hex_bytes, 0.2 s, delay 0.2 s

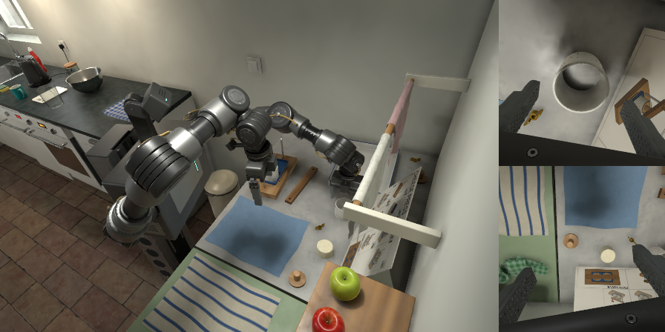R -50 630 618, 0 100 0, 29 0 96, 110. L 245 925 795, 0 100 0, 89 1 -46, 92. Base. Camera 1026, -10 66 75, 99 14 0

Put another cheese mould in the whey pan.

8008008008008008000007FE80381F80080080028E800800800
